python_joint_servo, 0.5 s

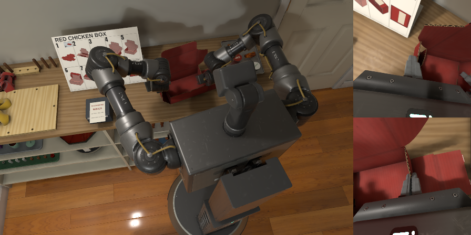R joints 90 14 -123 110 -60 -45 1, 545 -128 37, 57 2 -82, 4 -100 0, 2. L joints 100 14 -119 120 -71 -38 19, 540 133 123, 58 0 -82, 5 -100 3, 0. Torso joints 800. Base. Camera -205 249 1226, 43 -13 -90, -33 -94 -3
right.servo_j([1.568, 0.252, -2.139, 1.923, -1.043, -0.790, 0.015])
right.gripper.move(0.002)
left.servo_j([1.753, 0.248, -2.072, 2.087, -1.241, -0.661, 0.323])
left.gripper.move(0.000)
torso.move(0.800)
base.move(0.000, 0.000, 0.000)

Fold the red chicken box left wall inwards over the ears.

right.servo_j([1.566, 0.249, -2.141, 1.924, -1.044, -0.801, 0.018])
right.gripper.move(0.000)
left.servo_j([1.769, 0.069, -2.098, 1.953, -1.239, -0.577, 0.377])
left.gripper.move(0.034)
base.move(0.000, 0.000, 0.001)
